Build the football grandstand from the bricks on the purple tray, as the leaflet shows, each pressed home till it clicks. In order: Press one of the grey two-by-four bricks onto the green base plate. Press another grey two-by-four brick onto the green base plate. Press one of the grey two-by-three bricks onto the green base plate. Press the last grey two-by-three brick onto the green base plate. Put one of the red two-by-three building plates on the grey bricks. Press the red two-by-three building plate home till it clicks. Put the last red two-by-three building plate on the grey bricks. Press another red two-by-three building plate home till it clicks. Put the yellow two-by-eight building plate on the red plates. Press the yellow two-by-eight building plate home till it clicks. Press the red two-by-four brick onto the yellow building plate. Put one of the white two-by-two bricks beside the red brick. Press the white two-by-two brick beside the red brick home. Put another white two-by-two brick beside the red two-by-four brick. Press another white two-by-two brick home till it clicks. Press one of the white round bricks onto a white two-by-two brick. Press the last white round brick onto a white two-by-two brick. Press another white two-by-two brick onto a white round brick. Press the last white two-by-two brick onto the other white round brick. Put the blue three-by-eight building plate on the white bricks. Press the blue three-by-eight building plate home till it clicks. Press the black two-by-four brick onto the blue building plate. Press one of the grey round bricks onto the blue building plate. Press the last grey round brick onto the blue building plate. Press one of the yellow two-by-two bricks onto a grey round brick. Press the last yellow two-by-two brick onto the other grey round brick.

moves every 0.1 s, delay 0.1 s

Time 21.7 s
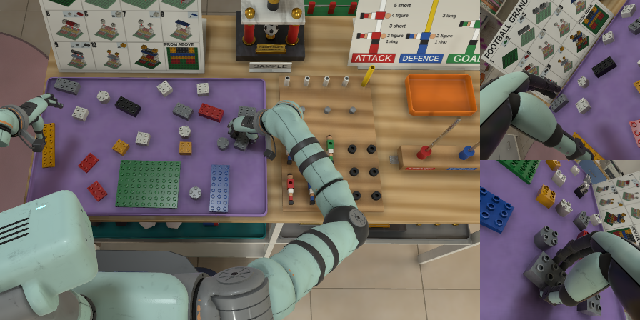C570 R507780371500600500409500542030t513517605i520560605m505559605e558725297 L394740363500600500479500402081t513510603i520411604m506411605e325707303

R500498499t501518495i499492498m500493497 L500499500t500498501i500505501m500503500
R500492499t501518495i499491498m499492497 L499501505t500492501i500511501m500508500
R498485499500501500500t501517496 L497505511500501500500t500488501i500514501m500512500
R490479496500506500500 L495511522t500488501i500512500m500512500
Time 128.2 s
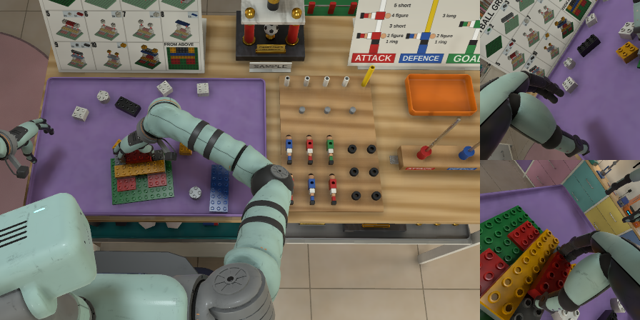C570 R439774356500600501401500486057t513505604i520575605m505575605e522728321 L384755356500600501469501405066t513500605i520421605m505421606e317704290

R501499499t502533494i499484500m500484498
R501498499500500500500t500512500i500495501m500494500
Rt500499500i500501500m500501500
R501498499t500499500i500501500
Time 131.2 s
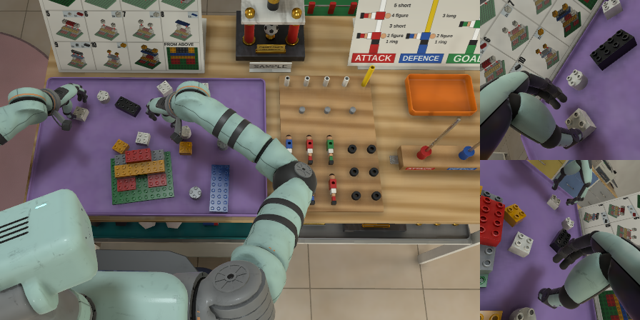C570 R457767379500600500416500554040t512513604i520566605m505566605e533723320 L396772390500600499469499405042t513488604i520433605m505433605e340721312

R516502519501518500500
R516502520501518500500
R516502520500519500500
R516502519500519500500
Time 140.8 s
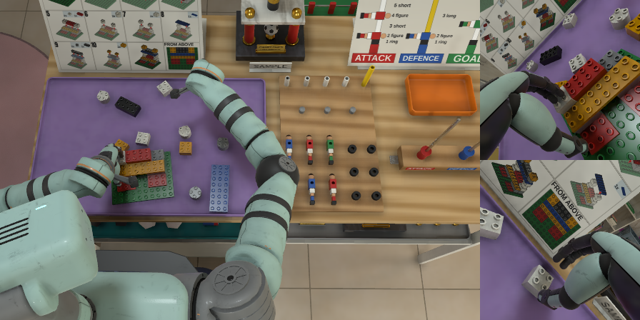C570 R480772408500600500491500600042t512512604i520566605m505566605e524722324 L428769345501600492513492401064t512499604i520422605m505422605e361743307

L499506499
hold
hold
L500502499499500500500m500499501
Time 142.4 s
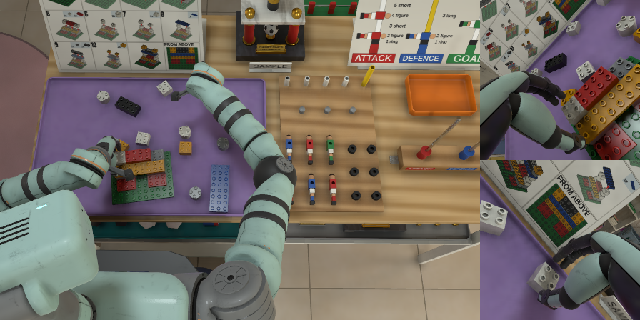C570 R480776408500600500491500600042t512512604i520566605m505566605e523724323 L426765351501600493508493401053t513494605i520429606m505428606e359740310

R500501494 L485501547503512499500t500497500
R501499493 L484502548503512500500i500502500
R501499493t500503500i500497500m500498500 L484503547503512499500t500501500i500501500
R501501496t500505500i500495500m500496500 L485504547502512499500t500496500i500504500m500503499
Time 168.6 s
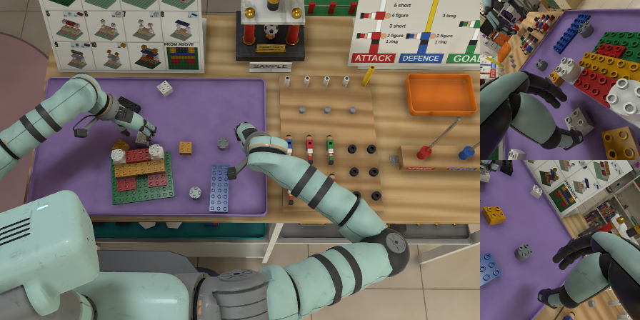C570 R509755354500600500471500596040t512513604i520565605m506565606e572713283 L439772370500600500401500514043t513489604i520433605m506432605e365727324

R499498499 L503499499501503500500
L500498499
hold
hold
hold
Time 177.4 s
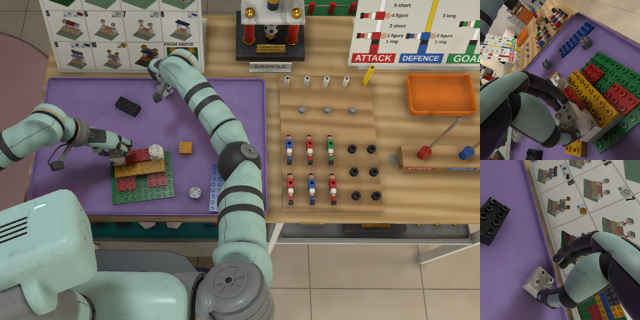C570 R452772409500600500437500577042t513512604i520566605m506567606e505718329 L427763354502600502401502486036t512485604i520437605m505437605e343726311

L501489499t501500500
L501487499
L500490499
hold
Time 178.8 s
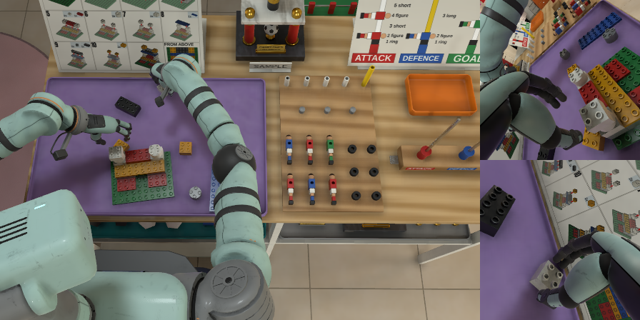C570 R453778409500600500437500577042t513512604i520566605m506567606e502720328 L427758362501600501405501468043t512488604i520433605m505432605e344723315

R504499493 L502506528501481500500
R505499494t500503500i500497500m500497500 L501508527500481501500
R503501496t500505500i500495500m500494500 L501510527500480501500
R501502498t500505500 L502510527501480500500
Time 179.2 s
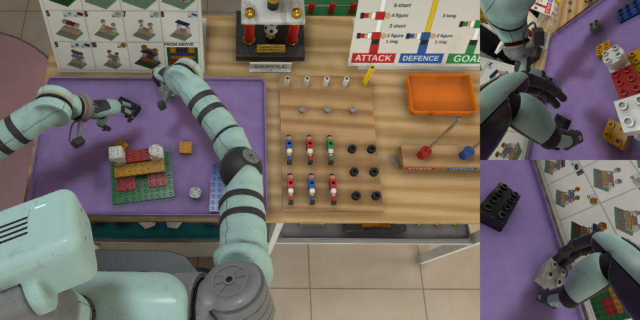C570 R454779407500600500437500577039t513513605i520565605m506566606e505722327 L427762375500600500418500442044t512489604i520433605m505432605e349724318

Rt500505500i500495500m500494500 L502511527501481500500
Rt500504500i500495500m500494500 L501512528500481500500
Rt500504500i500495500m500494500 L501512526500482500500
Rt500501500i500499500m500499499 L501512523501484501500
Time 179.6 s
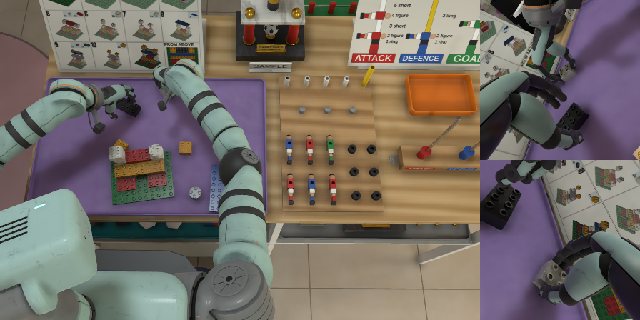C570 R454780407500600500437500577029t513517605i520559605m506559606e505722327 L428767388501600499439500421044t512489604i520433605m505432605e357726321

Rt500508498i500498499m499497498 L501510517501488501500
Rt501515496i499495498m499494497 L501508510501492500500
Rt501519495i499492498m499491497 L501504504501496500500
Rm500491497
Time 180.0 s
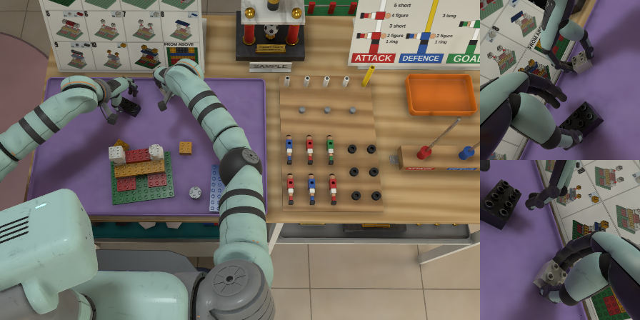C570 R454780407500600500437500577028t513519604i520559605m505559605e505722327 L428772394500600499452500413044t512489604i520433605m505432605e364728322

Ri499491498
Rm500491497
L499498498m500501500
R501492498 L495497495500499500500
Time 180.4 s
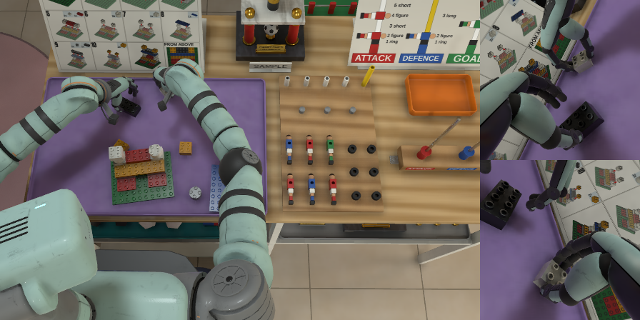C570 R454780407500600500437500577027t513519604i520558605m505558605e505722327 L428772395500600500452500412044t512489604i520433605m505432605e364728322

R500485496500499500500 L489494490
R500482488500494500500 L480490481500498500500
R499480479500489500500 L472488473500496500500
R498480472500485500500 L466486469500496500500
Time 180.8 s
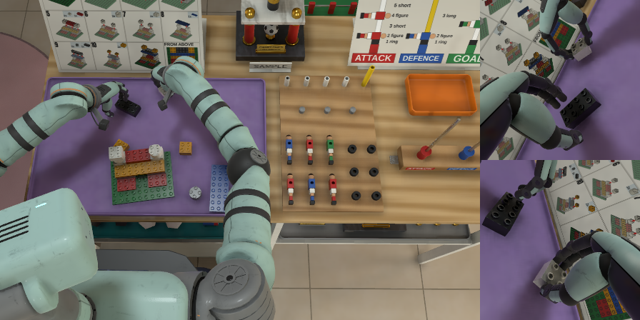C570 R454775405500600500433500575027t513519604i520558605m505558605e509722327 L423770390500600500454500411043t512489604i520433605m505433605e358728319

R498482469500482500500 L463485467499496500500
R498484468499481501500 L463485467499496500500
R499485468499481501500 L463485467499496500500
R499487469499481501500 L463485467499495500500
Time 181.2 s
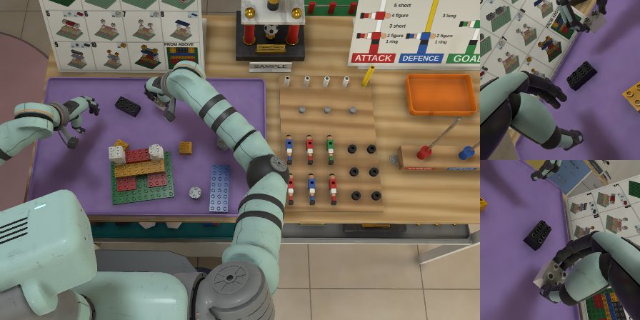C570 R453768393500600501417500555027t513519604i520558605m505558605e519724324 L407764376500600501460501408043t512489604i520433605m505433605e340727308

R498488468499481500500 L463485467499495500500e467486469
R498488468499481500500 L465485469499496501500
R498489468499482501500 L469487472499497501500
R498490469499482501500 L477490479499497500500
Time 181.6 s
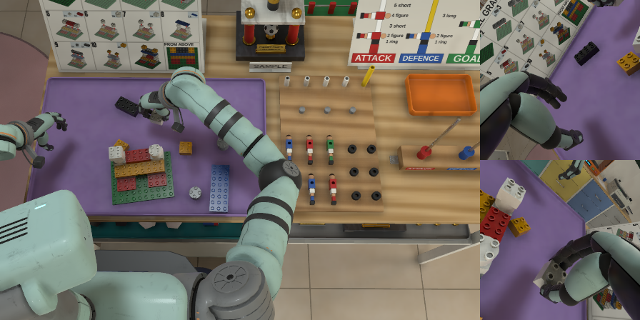C570 R452762377500600500404500526027t513519604i520558605m505558605e526724322 L389757361500600500467500406043t512489604i520433605m505433605e325720294

R499492469499481500500 L486493487
R499494469499481500500 L494496494500499501500
R498495471498483500500
R499498476499486500500
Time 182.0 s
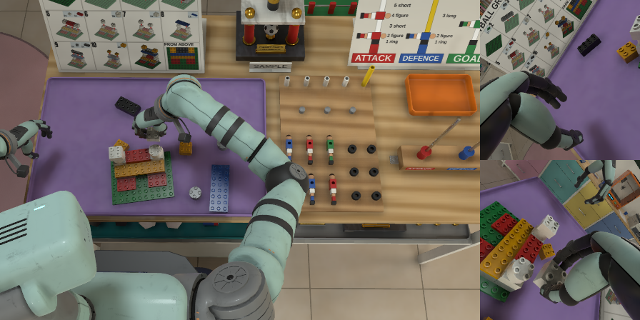C570 R451759364500600500400500499027t513519604i520558605m505558605e530724321 L383755356500600500470500405043t512489604i520433605m505433605e319714287

R499502482499489500500
R499505489499493500500
R500507495
R501504498
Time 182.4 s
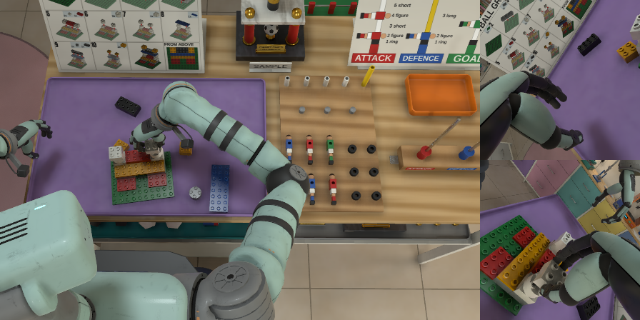C570 R450761357500600499401500485027t513519604i520558605m505558605e530725320 L383755356500600500470500405043t512489604i520433605m505433605e319714287

R501500498
hold
hold
R502499500
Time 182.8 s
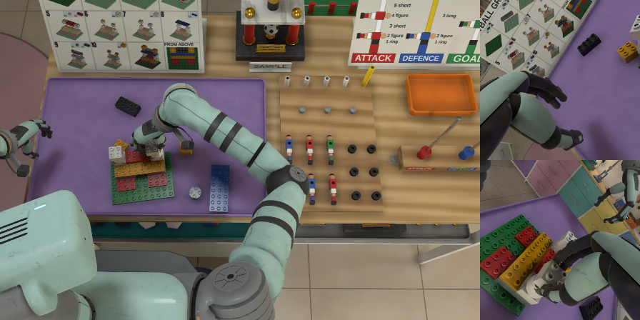C570 R450762357500600499401500485027t513519604i520558605m505558605e530726319 L383755356500600500470500405043t512489604i520433605m505433605e319714287

R503500501
hold
R502500499
R502501499
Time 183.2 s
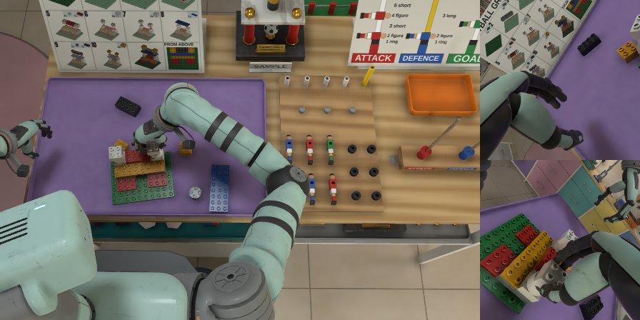C570 R451762357500600499401500485027t513519604i520558605m505558605e530726319 L383755356500600500469500405043t512489604i520433605m505433605e319714287

R501501499
R500502499
R501502499
hold
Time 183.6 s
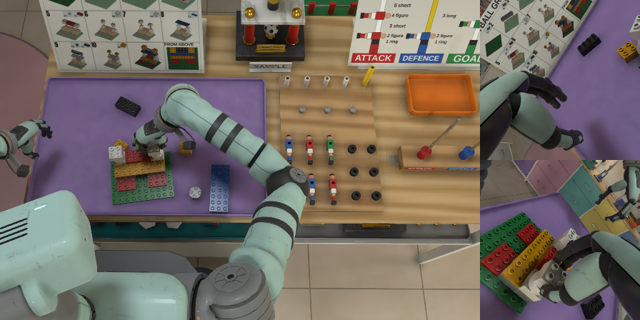C570 R451763357500600499401500485027t513519604i520558605m505558605e530727319 L384755356500600500469500405043t512489604i520433605m505433605e319714287

hold
R501503499t501521494i499490498m500490497
R501505499t502530489i499485496m499485495
R501506499t502531488m499485494
R501507500t503532487i498484495m499484494
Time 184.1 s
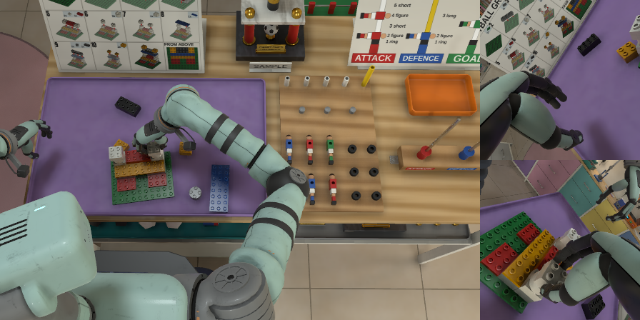C570 R451764357500600499401500485026t513520604i520558605m505558605e530727319 L384755356500600500469500405043t512489604i520433605m505433605e319714287

hold
hold
R501501499
R501498500t502525492i499488497m500488496
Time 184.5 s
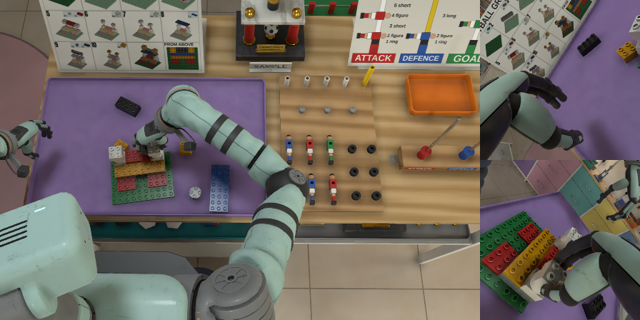C570 R451764357500600499401500485025t513520604i520558605m505558605e530727319 L384755356500600500469500405043t512489604i520433605m505433605e319715287

R501498500t500509498i500496499m500496499
R501498499t500499500i500501500m499500500
Rt500499500m499501500
Rt500498500i500501500m500501500
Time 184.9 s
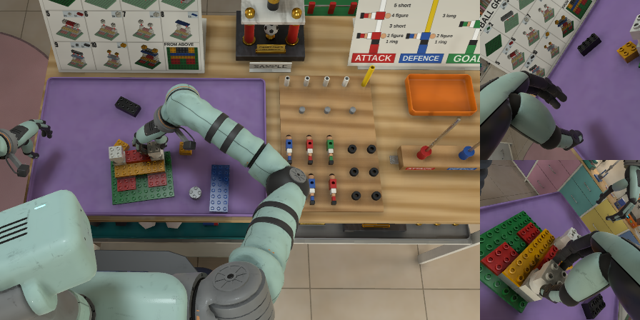C570 R451764358500600499401500485029t513518604i520559605m505559606e530727319 L383755356500600500470500405043t512489604i520433605m505433605e319715287

R501498499t500498500i500502500m500502500
R501497499t500495500i500506500m500505500
R500496499m500505499
R500494499t500497500i500503500
R501489499
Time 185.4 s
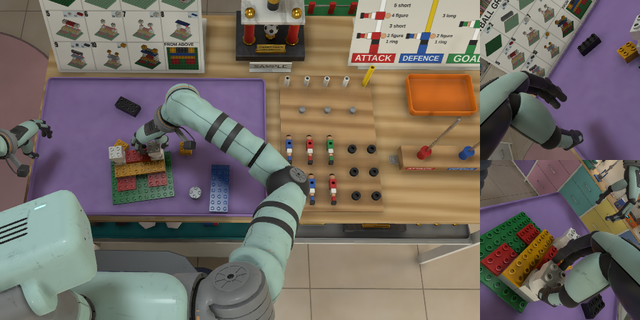C570 R451763358500600499401500485038t513514604i520564605m505564605e530727319 L383755356500600500470500405043t512489604i520433605m505433605e319714287

R501485499
R501489499t500501500
hold
hold
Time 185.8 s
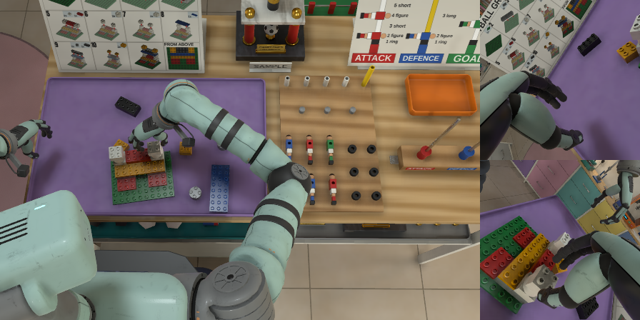C570 R451759358500600499401500485040t513513604i520565605m505565605e531724320 L383755356500600500469500405043t512489604i520433605m505433605e319714287

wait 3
Rt500497501i500504501m500496499
Rt500490501i498512501m499486491
Rt500482500i496518500m499475476
Rt500480498i495519498m500477467
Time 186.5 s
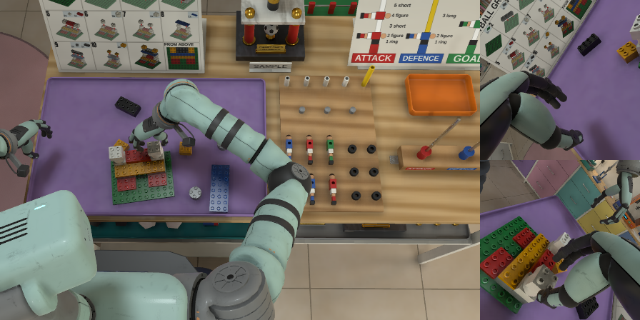C570 R451759358500600499401500485042t513510605i520570606m505560602e531724320 L383755356500600500469500405043t512489604i520433605m505433605e319714287

Rt500484498i495513497m501486468
Ri496506498m501495483
Rm501497493
Rm500500496
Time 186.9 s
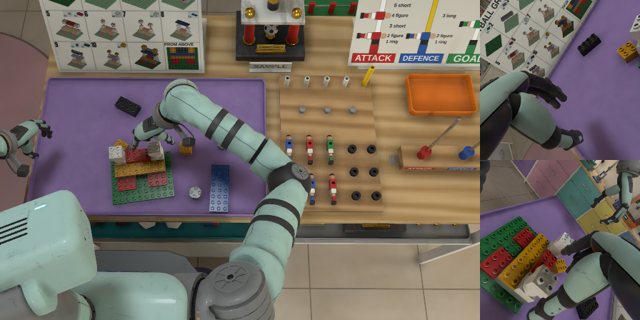C570 R451759358500600499401500485060t513490603i514587605m505537566e531724320 L383755356500600500469500405043t512489604i520433605m505433605e319714287

Rm500500497
hold
hold
R504493497t500509500i500494501
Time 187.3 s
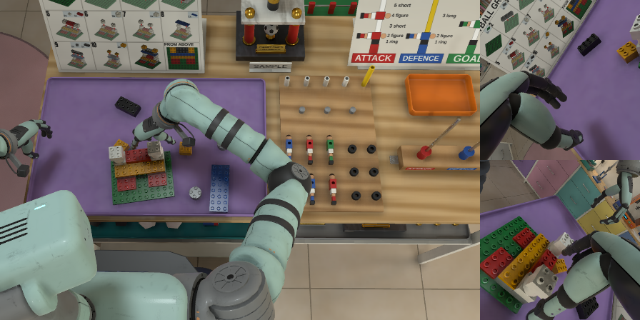C570 R451759358500600499401500485060t513489603i513588604m505536562e531724320 L383755356500600500469500405043t512489604i520433605m505433605e319714287

R510490494499501500500t500513497i500489496
R524494488498503500500t500515491i500488492
R537501482496505500500t500506494i500491489
R544507479495505500500t500503494i500498494
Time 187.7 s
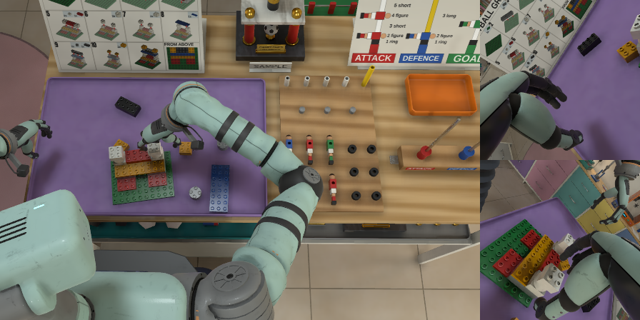C570 R458757354500600497401499489039t513504599i513574600m505536562e537723318 L383755356500600500469500405043t512489604i520433605m505433605e319714287

R546513479495505499500t500503498i500499500
R545518478495505499500t499501498i500500499
R544520479495505500500t500500499
R541522480495505500500e524505466
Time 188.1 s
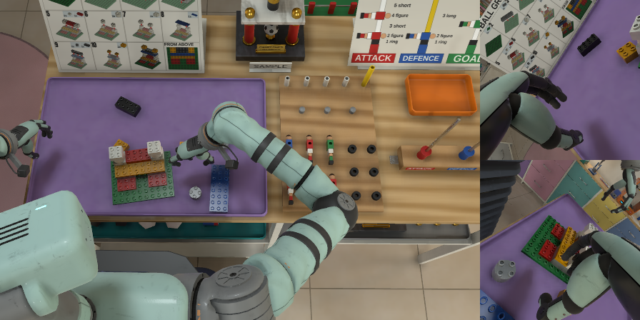C570 R478764344500599490400499497036t513506595i513573596m505536562e553724305 L384755356500600500469500405043t512489604i520433605m505433605e319714287

R536522483495505499500e517505470
R525518488497503499500
R513513493498501500500
R505507497
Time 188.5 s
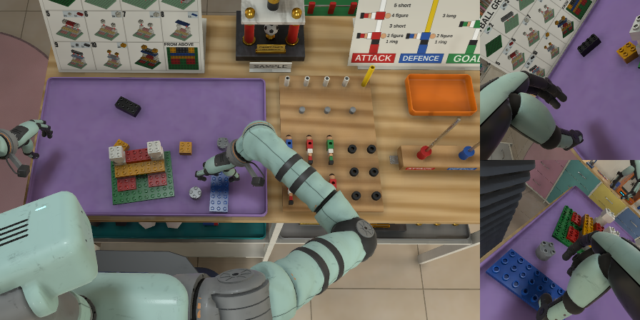C570 R492773338499599484400499503037t513505595i513573595m505536562e561725291 L384755356500600500469500405043t512489604i520433605m505433605e319714287

R501501499500500499500
hold
hold
R500505500
